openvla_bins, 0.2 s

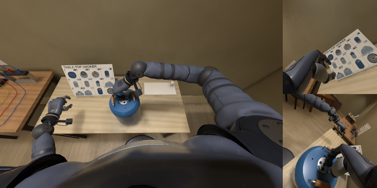R -111 20 555, 0 50 86, -99 14 -9, 21, tips 14 25 124, 24 61 126, 6 63 125, -10 40 59, -21 40 53. L -471 52 620, -10 -8 99, 14 98 10, 17, tips 16 -25 124, 15 -69 125, 7 -44 74, -10 -40 65, -21 -40 59. Base. Head -10 60. Camera 824, 0 -50 -87

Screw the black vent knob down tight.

128 128 128 128 166 193 17 128 128 128 128 128 128 128 128 128 128 129 126 127 128 126 128 128 128 128 128 128 44 128 128 128 128 128 128 128 128 128 128 128 128 128 128 128 128 128 128 128 128
